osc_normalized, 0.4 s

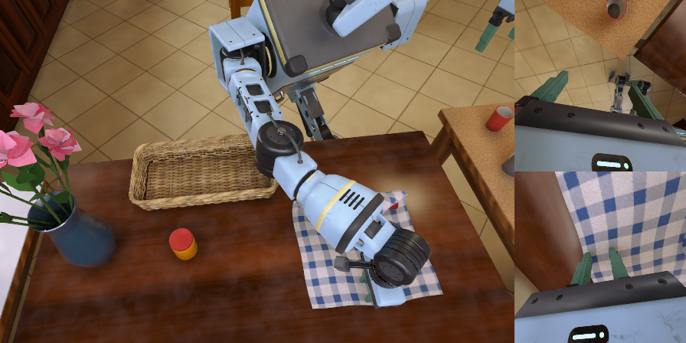R 726 -236 19, 0 -1 -100, -93 36 0, 32. L 387 365 252, 0 0 -100, 0 -100 0, 110. Base. Camera 789 -528 760, -51 24 -83, 44 90 -2

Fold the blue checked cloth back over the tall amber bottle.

[0.018, -0.009, -0.016, -0.018, -0.006, 0.001, 0.43, 0.000, 0.000, 0.000, 0.000, 0.000, 0.000, -1.00, 0.000, 0.000, 0.000]
